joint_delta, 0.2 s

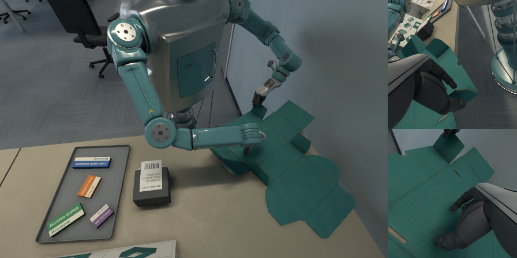R joints 58 16 -70 78 74 -58 -39, 470 22 797, 1 -1 -100, 4 100 -1, 39, tips 15 11 125, 16 86 125, 6 44 69. L joints 25 58 -33 119 88 -73 -57, 342 218 850, 0 0 -100, 8 100 0, 13, tips 15 -27 125, 15 -67 126, 6 -44 75. Torso joints 299. Base. Camera 622 -446 1464, -47 41 -78, 66 75 0

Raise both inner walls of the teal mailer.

R495495491482491501497508t500494500i500503500m500500502 L494493494486491508488493t500494500i500506500m500500500 B500500500
